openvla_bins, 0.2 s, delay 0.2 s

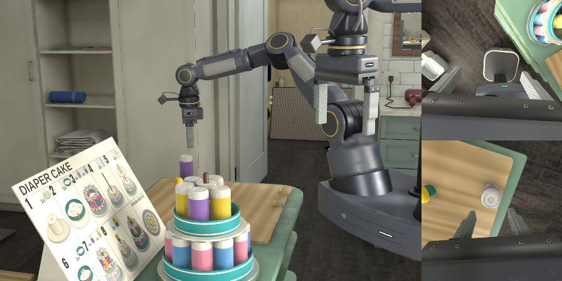R -69 4 1837, 2 97 24, -8 -23 97, 59. L 237 -33 988, 2 97 23, -50 -19 85, 110. Base. Camera 576, -2 -97 -23

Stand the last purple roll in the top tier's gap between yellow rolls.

128 146 133 128 128 128 136 128 128 128 128 128 128 255 128 128 128
